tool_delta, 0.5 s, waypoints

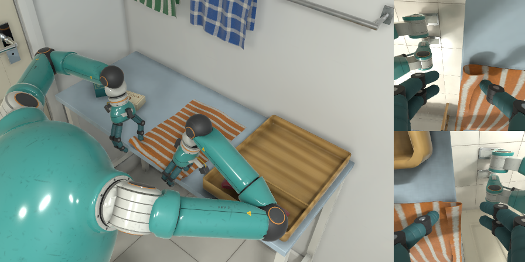R -50 937 813, -26 96 13, -65 -7 -75, 60, tips 0 -39 146, 12 38 146, -12 38 147. L -210 936 952, 19 95 -24, 65 6 75, 59, tips 0 39 146, 12 -38 147, -12 -38 146. Base. Camera 966, 1 68 73, 100 -1 0

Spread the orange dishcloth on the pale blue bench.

R501517505484509504501t500500500i500501500m500500500 L501483504516510496501t500500500i500500500m500500500
